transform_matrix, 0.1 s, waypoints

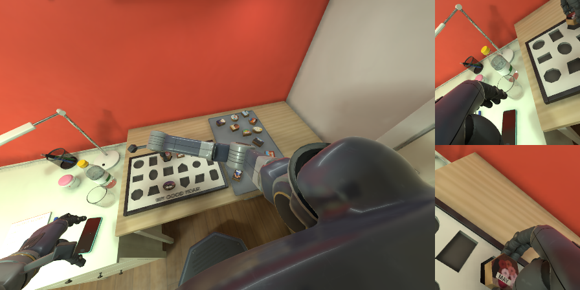R 594 -22 58, -4 5 -100, 97 -23 -5, 42, tips 15 18 124, 24 75 125, 6 75 125, -10 42 56, -22 42 51. L 330 274 186, 0 -1 -100, -100 0 0, 96, tips 15 12 123, 21 -106 124, 4 -106 125, -13 -107 122, -28 -104 102. Base. Head -31 52. Camera 98 -36 672, 53 -32 -79, -51 -86 0
right matrix: 0.230 0.972 -0.044 0.594 0.972 -0.228 0.052 -0.022 0.040 -0.054 -0.998 0.058; gripper: 0.042; thumb: 0.015 0.018 0.124; index: 0.024 0.075 0.125; middle: 0.006 0.075 0.125; ring: -0.010 0.042 0.056; little: -0.022 0.042 0.051
left matrix: -0.002 -1.000 0.002 0.330 -1.000 0.002 -0.006 0.274 0.006 -0.002 -1.000 0.186; gripper: 0.096; thumb: 0.015 0.012 0.123; index: 0.021 -0.106 0.124; middle: 0.004 -0.106 0.125; ring: -0.013 -0.107 0.122; little: -0.028 -0.104 0.102
base: 0.000 0.000 0.000
head: -0.534 0.906

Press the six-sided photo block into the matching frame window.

right matrix: 0.236 0.971 -0.037 0.597 0.971 -0.234 0.051 -0.019 0.041 -0.048 -0.998 0.055; gripper: 0.028; thumb: 0.019 0.061 0.108; index: 0.022 0.052 0.119; middle: 0.005 0.053 0.117; ring: -0.011 0.042 0.056; little: -0.021 0.042 0.051
left matrix: 0.000 -1.000 -0.001 0.330 -1.000 0.000 -0.001 0.273 0.001 0.001 -1.000 0.186
base: 0.000 0.000 0.001
head: -0.529 0.907
